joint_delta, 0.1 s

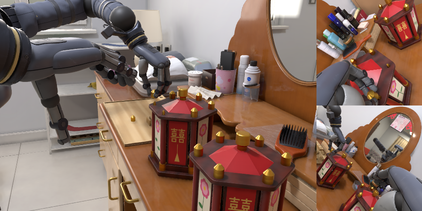R joints 77 109 -70 123 146 -42 -53, 401 -332 322, 34 37 -86, 58 64 50, 96, tips 15 -12 123, 21 106 124, 4 106 125, -13 107 122, -28 104 102. L joints 105 43 -103 117 69 -56 52, 517 81 217, 2 -1 -100, -86 52 -2, 9, tips 14 -33 123, 24 -57 125, 6 -58 125, -10 -42 56, -22 -41 51. Torso joints 649. Base. Camera 464 -749 462, 7 94 -32, 100 -7 1

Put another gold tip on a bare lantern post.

R501500499499501499498500t500500500 L492496498499486505508491t501488496i499507497m500506497r500500500l500500500 B500500500
